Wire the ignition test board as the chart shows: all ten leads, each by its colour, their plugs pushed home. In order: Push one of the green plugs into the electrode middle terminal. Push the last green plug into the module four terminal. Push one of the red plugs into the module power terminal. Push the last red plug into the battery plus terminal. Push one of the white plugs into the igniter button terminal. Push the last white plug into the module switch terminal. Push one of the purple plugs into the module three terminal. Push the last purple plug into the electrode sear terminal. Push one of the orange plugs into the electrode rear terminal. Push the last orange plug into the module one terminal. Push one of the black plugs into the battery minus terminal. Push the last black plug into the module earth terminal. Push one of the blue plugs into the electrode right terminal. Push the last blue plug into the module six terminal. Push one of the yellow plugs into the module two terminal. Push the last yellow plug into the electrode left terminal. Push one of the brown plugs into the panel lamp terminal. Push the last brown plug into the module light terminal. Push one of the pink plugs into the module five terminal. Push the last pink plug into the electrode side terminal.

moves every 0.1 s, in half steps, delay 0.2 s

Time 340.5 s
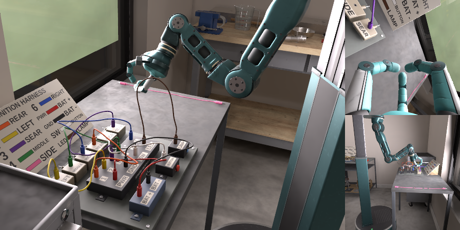C528 R477616526429566523474445579013t500485637i513507636m487507636e563598495

R536512555566422501500
R542514551563418493500
R547514549560416487500
R556514549555412478500
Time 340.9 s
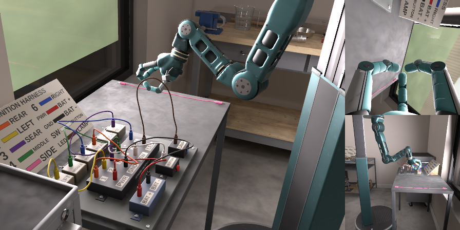C528 R483618537418556511449420531013t500485637i513507636m487507636e567599497

R566516547550410471500
R579516549542408463500
R588516551537408456500
R598518554531406449500
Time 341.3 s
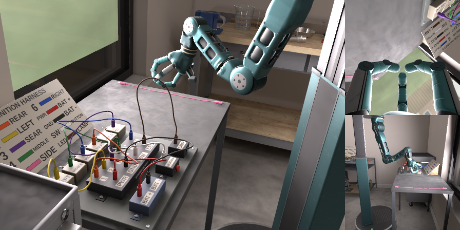C528 R496622547429569485438430464013t500485637i513507636m487507636e565596505

R607522554525406443500
R612524554518410440500
R614524555514414438500
R606526551507422439500
